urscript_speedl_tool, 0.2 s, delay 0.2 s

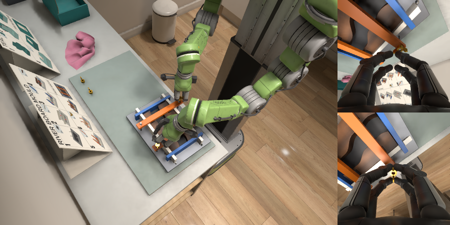R 113 849 601, 0 100 0, 0 0 100, 0, tips 19 -8 146, 18 6 146, -18 6 146, -18 -8 146. L 26 830 394, -42 90 10, -23 0 -97, 3, tips 19 10 147, 18 -9 147, -18 -9 146, -18 10 147. Base. Camera 1789, 6 85 52, 100 -7 0

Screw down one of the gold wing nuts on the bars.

speedl(in_tool([0.000, 0.000, 0.019, -0.01, 0.00, 0.30]), a=5) # right
rq_move(255) # right
set_thumb([0.000, 0.000, 0.000]) # right
set_index([0.000, 0.000, 0.000]) # right
set_middle([0.000, 0.000, 0.000]) # right
set_ring([0.000, 0.000, 0.000]) # right
speedl(in_tool([0.000, 0.000, 0.000, 0.00, 0.00, 0.00]), a=5) # left
rq_move(249) # left
set_thumb([0.000, 0.000, 0.000]) # left
set_index([0.000, 0.000, 0.000]) # left
set_middle([0.000, 0.000, 0.000]) # left
set_ring([0.000, 0.000, 0.000]) # left
set_base([0.000, 0.000, 0.00])
